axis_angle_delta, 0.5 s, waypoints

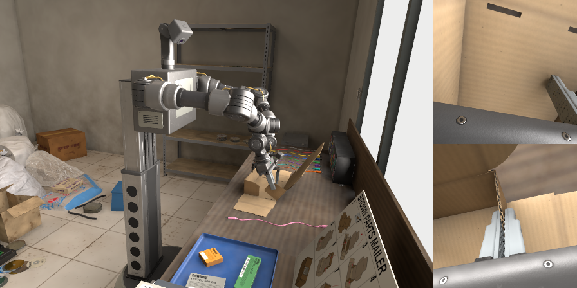R 582 -92 69, 40 -6 -91, -16 -99 0, 3. L 530 81 14, 1 -6 -100, 99 -14 2, 110. Base. Camera 637 -1297 611, -25 93 -29, 96 27 3

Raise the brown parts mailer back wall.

right position: -0.7 0.3 -0.9; rotation: -0.05 -0.91 0.42 1.5; gripper: 0.4
left position: 0.3 0.1 -1.7; rotation: -0.12 0.98 0.16 1.6
base: 0.0 0.0 0.0
